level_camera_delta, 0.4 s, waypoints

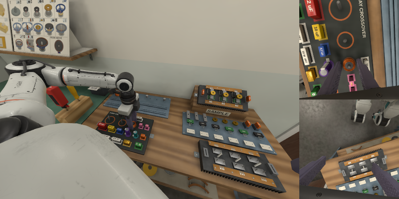R 364 238 25, 0 100 0, -75 0 66, 128. L -92 452 336, 0 100 0, 26 0 97, 43. Base. Head 41 40. Camera 472, 0 64 77, 100 0 0

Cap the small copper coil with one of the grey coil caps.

L503449504500485500500 B500500500
